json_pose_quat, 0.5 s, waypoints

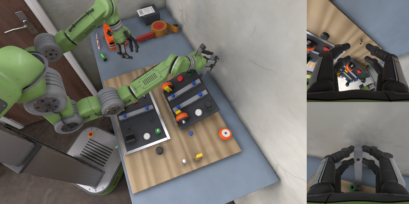R 634 -604 173, 76 -50 -42, -54 -84 2, 15, tips 18 -14 146, 18 17 146, -18 16 145, -18 -15 145. L 526 -203 167, -3 -31 -95, 100 -9 0, 37, tips 18 26 146, 18 -26 147, -18 -26 147, -18 26 147. Base. Camera -25 -656 856, 41 27 -87, 43 -90 -8
{"right": {"position": [0.634, -0.604, 0.173], "rotation": [0.159, 0.810, -0.231, 0.516], "gripper": 0.015, "thumb": [0.018, -0.014, 0.146], "index": [0.018, 0.017, 0.146], "middle": [-0.018, 0.016, 0.145], "ring": [-0.018, -0.015, 0.145]}, "left": {"position": [0.526, -0.203, 0.167], "rotation": [0.105, 0.730, 0.665, -0.116], "gripper": 0.037, "thumb": [0.018, 0.026, 0.146], "index": [0.018, -0.026, 0.147], "middle": [-0.018, -0.026, 0.147], "ring": [-0.018, 0.026, 0.147]}, "base": [0.000, 0.000, 0.000]}

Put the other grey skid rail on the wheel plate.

{"right": {"position": [0.664, -0.555, 0.173], "rotation": [0.158, 0.810, -0.231, 0.516], "gripper": 0.001, "thumb": [0.018, 0.015, 0.129], "index": [0.018, -0.026, 0.118], "middle": [-0.018, -0.029, 0.115], "ring": [-0.018, 0.026, 0.118]}, "left": {"rotation": [0.104, 0.726, 0.670, -0.115], "thumb": [0.018, 0.028, 0.147], "index": [0.018, -0.027, 0.147], "middle": [-0.018, -0.027, 0.147], "ring": [-0.018, 0.027, 0.147]}}
